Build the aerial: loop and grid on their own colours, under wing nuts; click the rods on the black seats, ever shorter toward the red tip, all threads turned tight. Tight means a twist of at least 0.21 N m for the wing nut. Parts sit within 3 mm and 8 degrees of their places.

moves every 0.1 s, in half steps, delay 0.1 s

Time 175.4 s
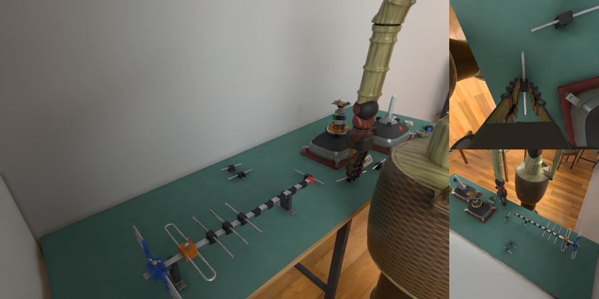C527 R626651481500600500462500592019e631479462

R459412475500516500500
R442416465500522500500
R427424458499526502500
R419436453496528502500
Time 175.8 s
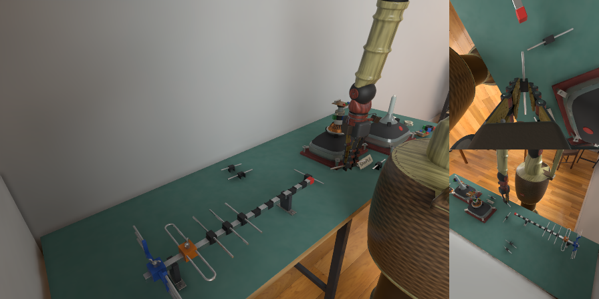C527 R614634475501600501476499597019e626464445

R411460450496532502500
R406480447499534502500
R403492443499534502500
R402496442498536503500
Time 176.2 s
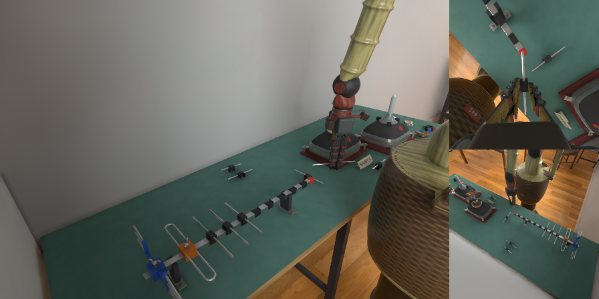C527 R594628464502600501501499600019e616460434

R404498442498536503500
R404498442498536503500
R403498443498536503500
R403498443496536502500
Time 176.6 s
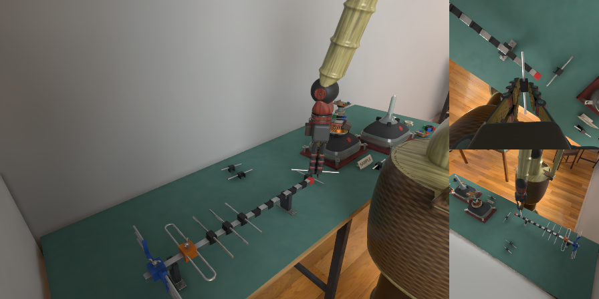C527 R573628451501600501528498596019e604462427

R405498444496536502500
R402498445498536503500
R405498444498536503500
R405498444498536503500
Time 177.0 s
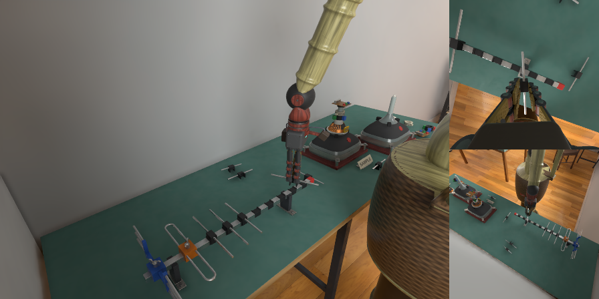C527 R552628440501600501552499585019e593464419

R403498443498534503500
R405500444498534503500
R410508447498534503500
R420518454499530502500
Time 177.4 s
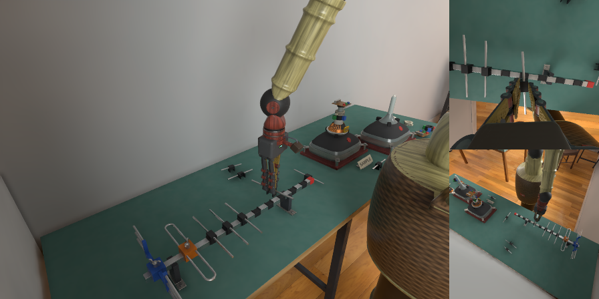C527 R531629428501600500573499569019e583469413

R445526467499522502500
R468528480499514502500
R486520492
R498510496
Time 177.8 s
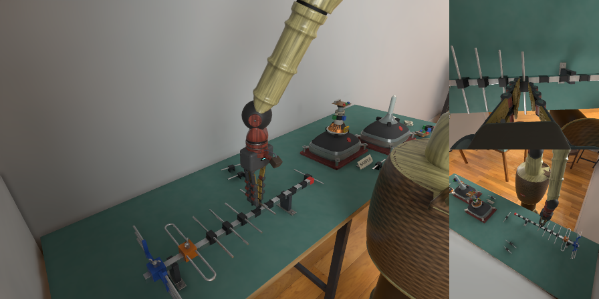C527 R522635423501600500580499560019e575475411

R503502499499500502500
hold
hold
hold
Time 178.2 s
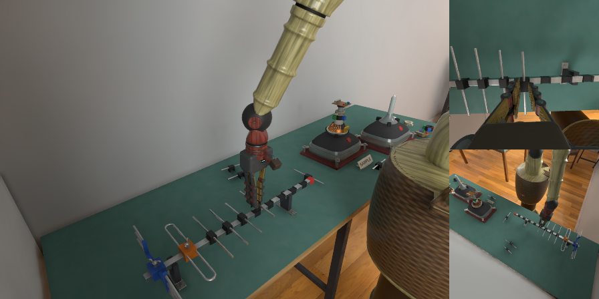C527 R522636423500600500580500560019e575476411

R504504500
R506510501
R504514500
R502512501
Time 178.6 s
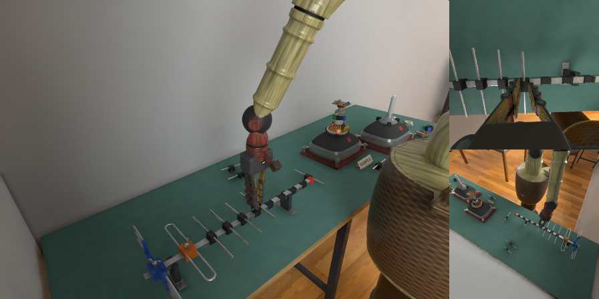C527 R523638423500600500580500560019e574477411

R503514499
R503516499
R503520499
R503520499
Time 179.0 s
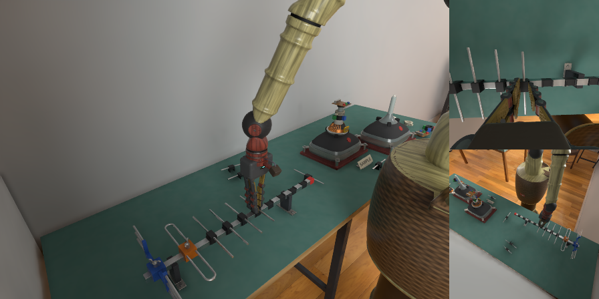C527 R523642423500600500580500560019e572480412

R503520499
R503526499
R503528499
hold
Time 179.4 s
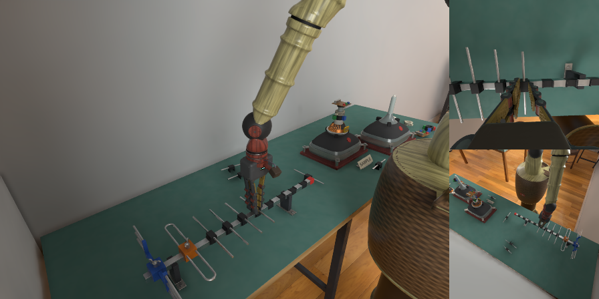C527 R523642423500600500580500560019e571481412

hold
R503518499
R503510499
R503502499
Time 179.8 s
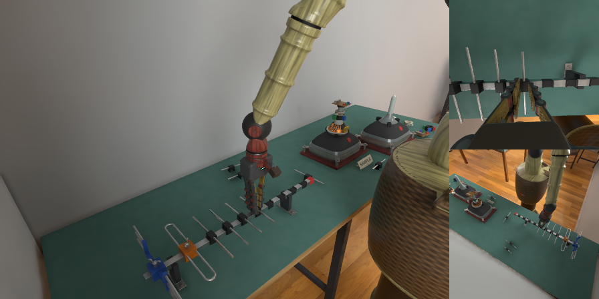C527 R523642423500600500580500560019e571481412

R503494499
hold
R503492499
hold
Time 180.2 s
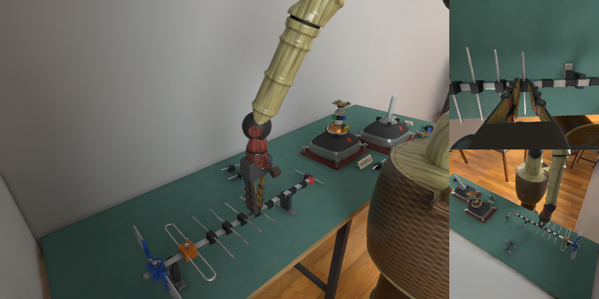C527 R523642423500600500580500560019e572480412

hold
R503492499500500500515
hold
hold
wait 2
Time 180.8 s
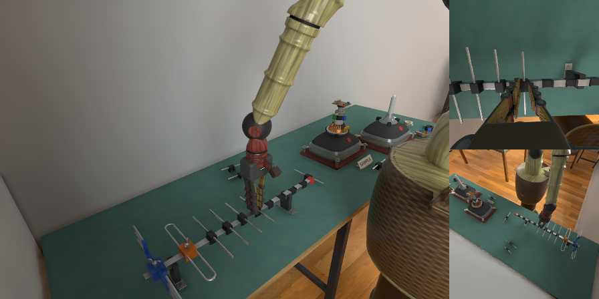C527 R523642423500600500580500560020e572480412

hold
hold
hold
hold
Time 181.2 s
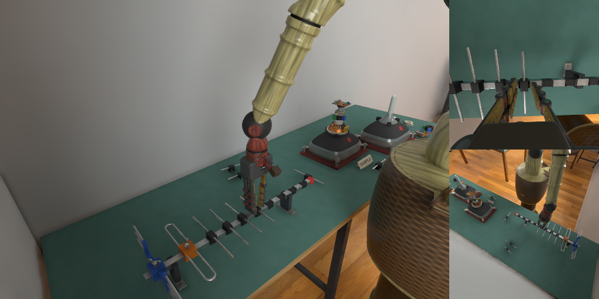C527 R523642423500600500580500560034e572480412

hold
hold
hold
R504496500
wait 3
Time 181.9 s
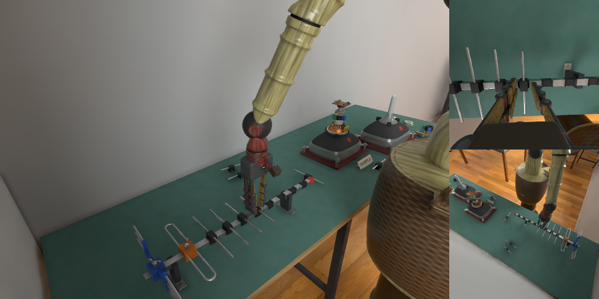C527 R523642423500600500580500560034e572480412

R503488499
R504478500
R510466506
R519460514
R536470534
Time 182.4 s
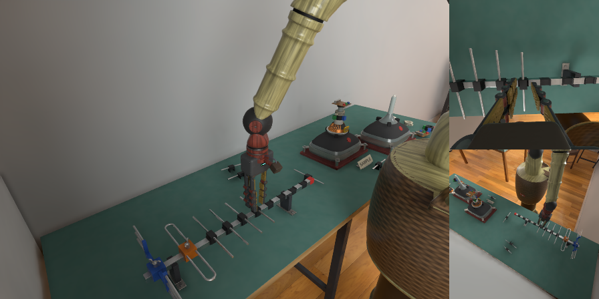C527 R524637424500600500580500560034e576475412

R552484553
R565496566
R571498572500498500500
R573496575
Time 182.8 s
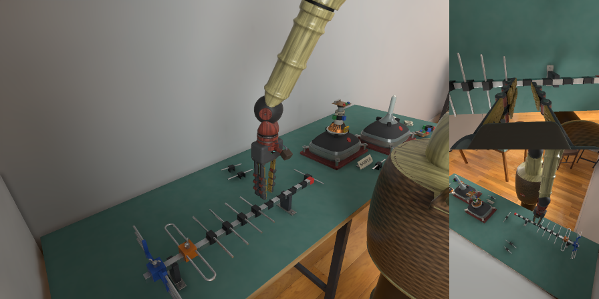C527 R536634436500600499580500560034e583472420

R575496574
R575496574
R576498575
R573498575503498499500
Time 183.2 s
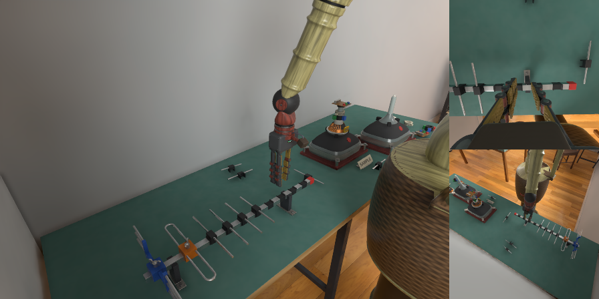C527 R551634453499600499579501561034e592470431

R573498575
R575500576
R575504576
R572516574
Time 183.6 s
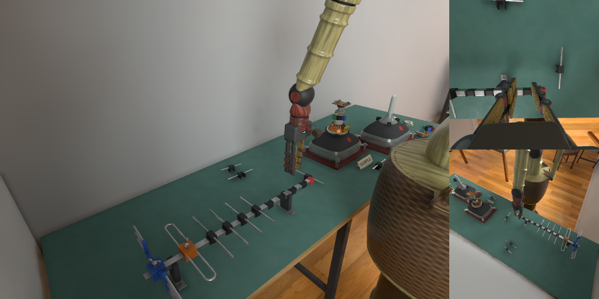C527 R567634470499600499579501561034e601470441

R568530572
R564542565
R557550556502498497500
R542548539
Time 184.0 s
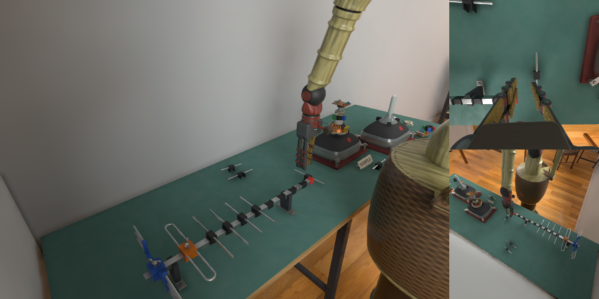C527 R581642485499600499579501561034e606477454

R523540524503500499500
R509524508
R503510502
hold
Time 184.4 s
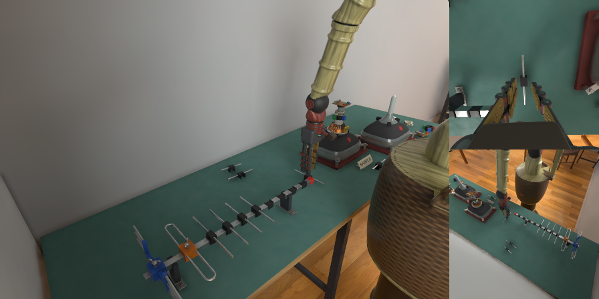C527 R585650489500600499579501562034e606482458

hold
R501498498
hold
hold
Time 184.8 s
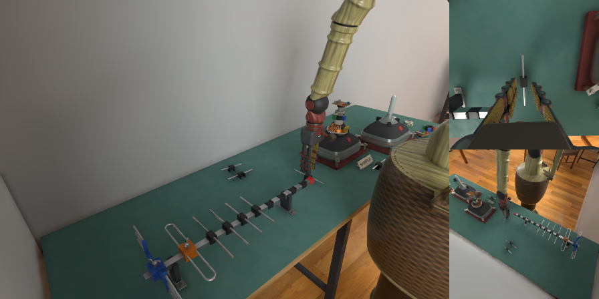C527 R585650489500600500579500562034e606483458

hold
R501506498
R501516498500502500500
R501524498
R503522499502500501476
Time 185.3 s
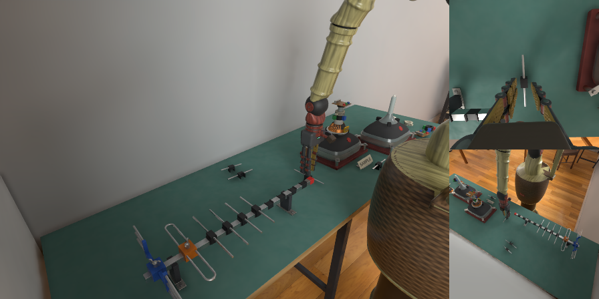C527 R585653489500600499579500561034e605486460

R503518499
R503512499
hold
hold
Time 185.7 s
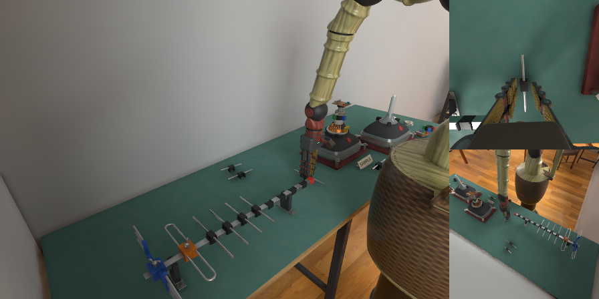C527 R585657489500600500579500561034e604488461

hold
hold
hold
hold
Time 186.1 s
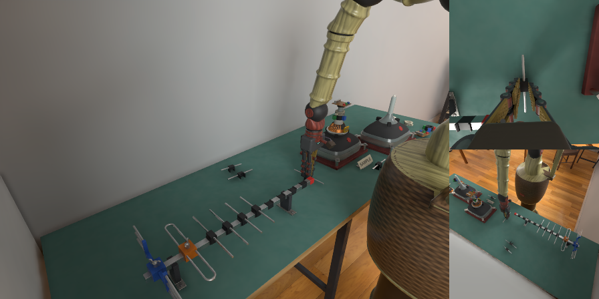C527 R585657489500600500579500561020e604488461

hold
R501490498
R501478498
R495452492
